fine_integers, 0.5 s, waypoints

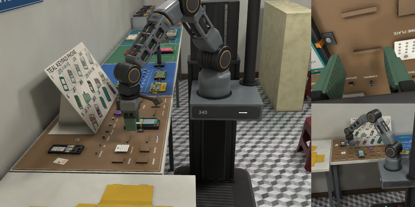R 423 -296 67, -1 0 -100, 100 4 -1, 54. Base. Camera 1371 -40 580, -90 -16 -41, -15 99 -6
42296,-29554,6713,-21787,-22600,101,5438,0,0,0

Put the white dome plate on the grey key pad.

49634,-32173,3727,-21823,-22626,70,5438,-2,0,-6
